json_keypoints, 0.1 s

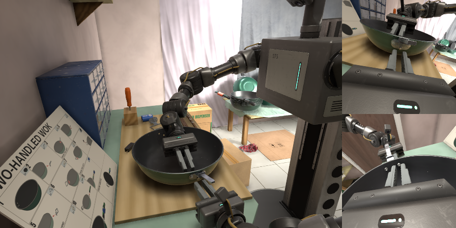R 573 208 90, -6 96 -29, 100 5 -4, 12. L 547 260 57, 18 -98 -3, -98 -18 0, 14. Base. Camera 700 729 475, -15 -92 -36, -98 18 -5
{"right": {"points": [579.4, 93.3, 124.6, 556.5, 207.4, 90.9, 588.7, 208.9, 89.6]}, "left": {"points": [526.0, 377.7, 60.8, 530.7, 256.7, 57.3, 564.0, 262.7, 57.5]}, "base": [0.0, 0.0, 0.000]}

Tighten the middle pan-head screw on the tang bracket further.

{"right": {"points": [584.2, 68.3, 125.9, 548.9, 177.9, 88.2, 580.7, 183.4, 88.2]}, "left": {"points": [526.2, 377.4, 60.8, 530.8, 256.3, 57.4, 564.2, 262.3, 57.6]}}
